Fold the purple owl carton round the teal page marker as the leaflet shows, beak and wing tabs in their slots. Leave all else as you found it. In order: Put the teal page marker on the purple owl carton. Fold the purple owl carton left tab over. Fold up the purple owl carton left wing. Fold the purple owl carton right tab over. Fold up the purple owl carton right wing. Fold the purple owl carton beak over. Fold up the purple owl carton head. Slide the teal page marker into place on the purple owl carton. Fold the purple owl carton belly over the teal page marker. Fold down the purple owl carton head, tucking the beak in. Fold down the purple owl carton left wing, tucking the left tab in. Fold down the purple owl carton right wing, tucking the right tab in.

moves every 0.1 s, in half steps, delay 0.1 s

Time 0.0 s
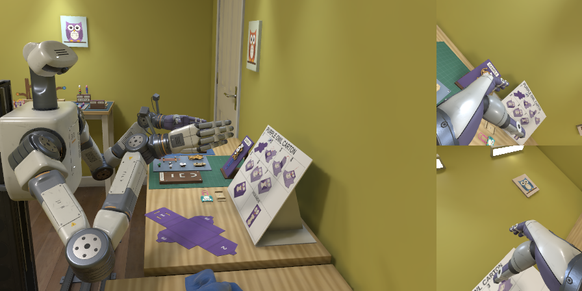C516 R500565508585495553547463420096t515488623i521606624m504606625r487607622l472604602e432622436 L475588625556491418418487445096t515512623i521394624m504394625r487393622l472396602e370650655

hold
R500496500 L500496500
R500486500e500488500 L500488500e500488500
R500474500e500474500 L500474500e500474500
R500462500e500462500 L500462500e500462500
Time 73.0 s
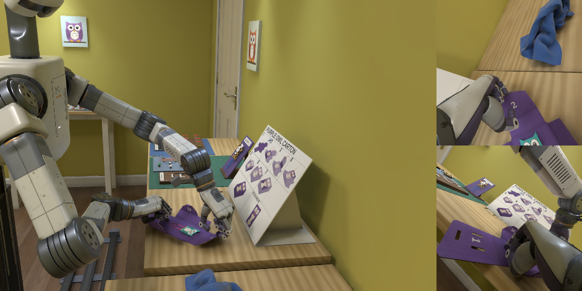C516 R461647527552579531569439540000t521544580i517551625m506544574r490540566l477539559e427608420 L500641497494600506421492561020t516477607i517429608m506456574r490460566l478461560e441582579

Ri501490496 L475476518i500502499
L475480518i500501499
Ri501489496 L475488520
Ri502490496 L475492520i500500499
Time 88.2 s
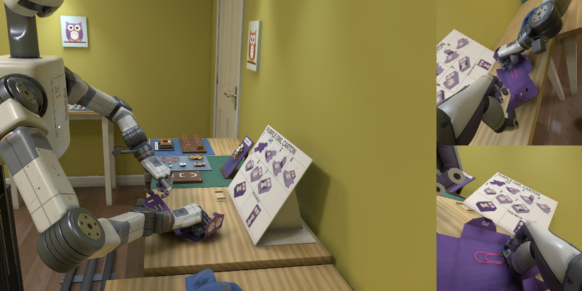C516 R491647517549577542572437531000t521544580i517550625m506544574r490540566l477539559e432599412 L453634543507600495418508557020t516478606i517429607m506456574r490460566l478461560e398581636

Ri501494498 L544470470t500498500
Rt500499500 L544478470
L544484472
Ri501494498 L542492473
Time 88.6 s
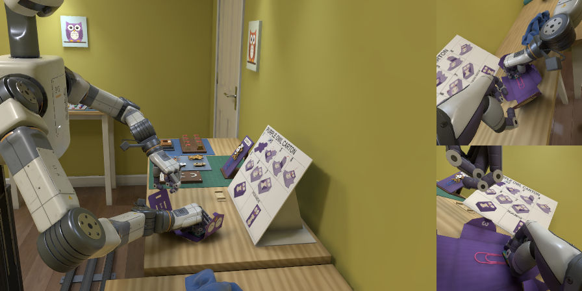C516 R491647517549577542572437531000t520544580i517549625m506544574r490540566l477539559e432599412 L460628538507600496418508557018t516476605i517429607m506456574r490460566l478461560e407580631

Rt501500501i501493498 L538498475t500500501
L524500484
Ri501492497
Lt501501500
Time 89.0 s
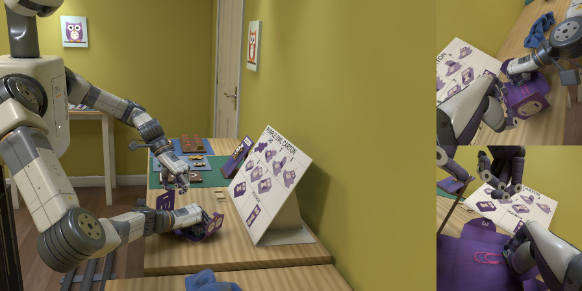C516 R491647517549577542572437531000t521544580i517550625m506544574r490540566l477539559e432599412 L468627533506600496418508557018t516476606i517429607m506456574r490460566l478461560e414581626

Rt500499500
Ri502491497 Lt500501500
Ri502490496
hold
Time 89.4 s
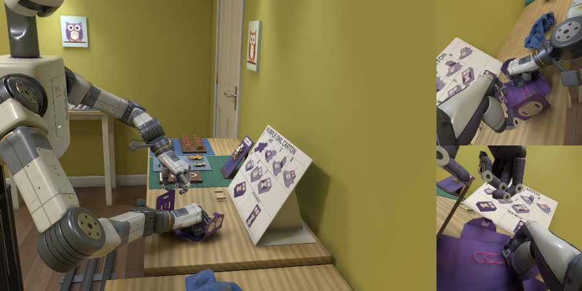C516 R491647517549577542572437531000t521544580i517550625m506544574r490540566l477539559e432599412 L469627533507600496418508557019t517477606i517429607m506456574r490460566l478461560e414581626

hold
Rt499500500
Ri501492497
hold
hold
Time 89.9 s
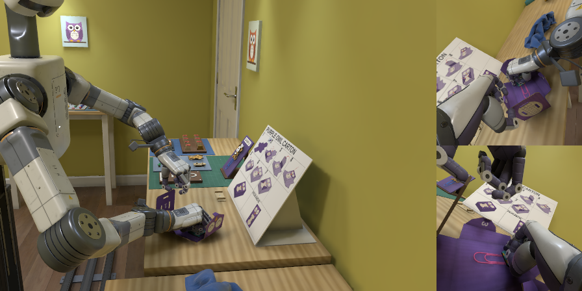C516 R491647517549576542572437531000t521544580i518547624m506544574r490540566l477539559e432599412 L468627533507600496418508557019t517477606i517429607m506456574r490460566l478461560e414581626

Ri501493497 L497506505t500498500i500502501
Rt500501500 L491512508t501495500i501504501
L486516511i501505500
Ri501494498 L484516513i501505500
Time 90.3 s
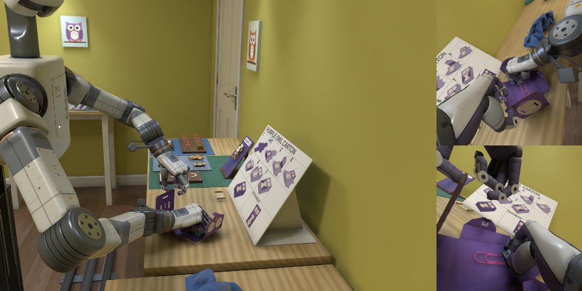C516 R491647517549576542572437531000t521544580i517548624m506544574r490540566l477539559e432599412 L467628534507600495418508557015t517474606i517431608m506456574r490460566l478461560e413582627

L484516513t500498500i500505500
L486514511i500505500
Ri501492497 L487512508t499503500i500505500
L491510506i501505500
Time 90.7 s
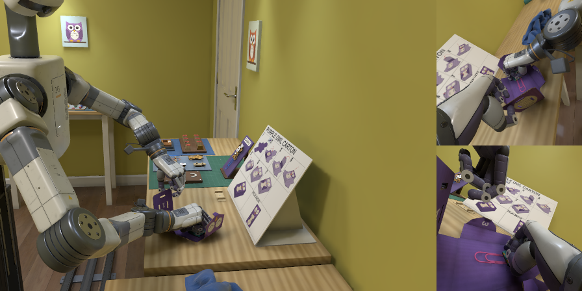C516 R491647517549576542572437531000t521545580i517549625m506544574r490540566l477539559e432599412 L464631536507600495418508557009t517472607i518437608m506456574r490460566l478461560e409582629

L495506505i501505500
Ri501491496 Li501505500
L498500502i500505500
L498500502i500505500
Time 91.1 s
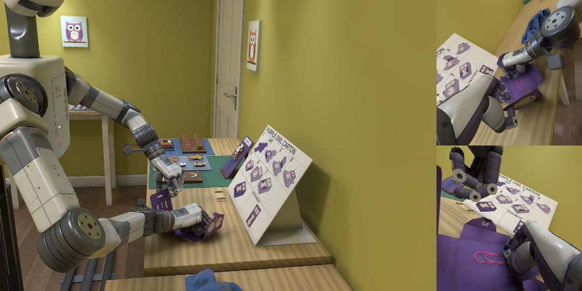C516 R491647517549576542571437531000t521545580i517549625m506544574r490540566l477539559e432599412 L463632537507600495418508557010t517475607i519443608m506456574r490460566l478461560e407583630

L498502502
Ri502488495 L498502502t501496499i501502498r500500499l501500499
L496500503t501493498i501504497m500500497r500500497l501500498
L496500503t501491497i501506496l501500497
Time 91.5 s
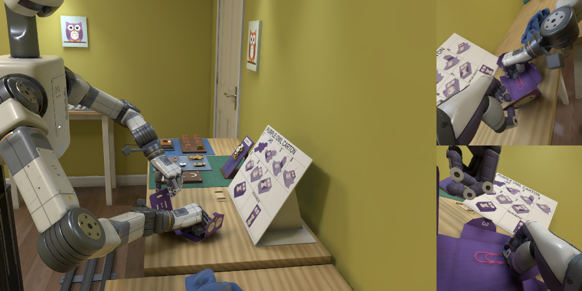C516 R491647517549576542571437531000t521545580i517550625m506544574r490540566l477539559e432599412 L462632538507600496418508557006t517473606i519447607m506456574r490460566l479461559e407583631

Ri502487495 L498502502t501493498m500500497r500500497
L498502502t501494499i501505499m500500497r500500497l501500498
Ri502488495 Li501505499m500500497r500500497l500500498
Lt500495499i501506498m500500497r500500497l500500498
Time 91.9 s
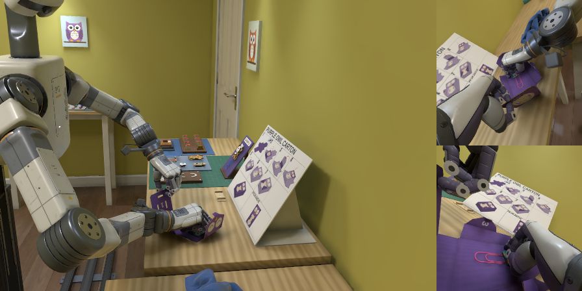C516 R491647517549576542571437531000t521545580i517549625m506544574r490540566l477539559e432599412 L461632538507600495418508557000t518465605i520451606m507456569r490460562l479460556e406582631

Lt500494498i501507496m500500497r500500497l500500498
Lt500494497i501508495m500500497r500499497l500499498
Ri502488495 Lm500500497l500499498
Ri502487495 L506498497503500506500m500500497r500499498l500499498
